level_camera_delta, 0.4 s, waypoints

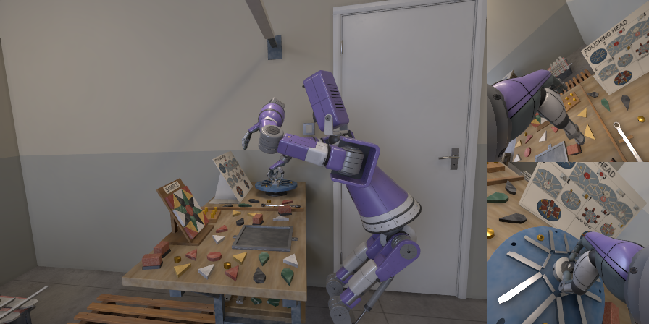R 190 394 1790, 1 100 0, -97 1 25, 13, tips 17 27 106, 18 67 107, 6 43 74, -10 40 66. L 61 137 1446, 0 100 0, 98 0 -21, 96, tips 15 12 123, 21 -106 124, 4 -106 125, -13 -107 122. Base. Camera 480, -1 15 99, 100 5 0

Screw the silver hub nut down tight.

R498499501499420501499t500500500i500500500m500500500r500500500 L500500500 B500500500
